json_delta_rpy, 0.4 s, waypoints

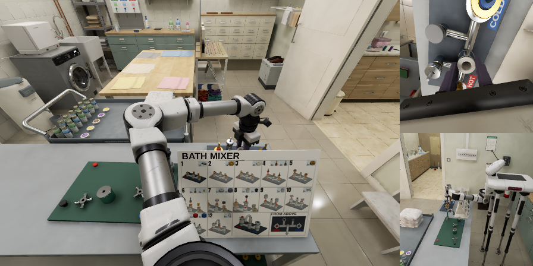R 719 -186 956, -1 0 -100, -90 -44 1, 33. Base. Camera 254 0 1462, 75 0 -66, 0 -100 0

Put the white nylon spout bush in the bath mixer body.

{"arm": {"position": {"x": -2.0, "y": -1.0, "z": 0.0}, "rotation": {"roll": 0.0, "pitch": -0.2, "yaw": 0.0}, "grip": 0.25}, "base": {"forward": 0.1, "left": 0.0, "turn_left": 0.0}}
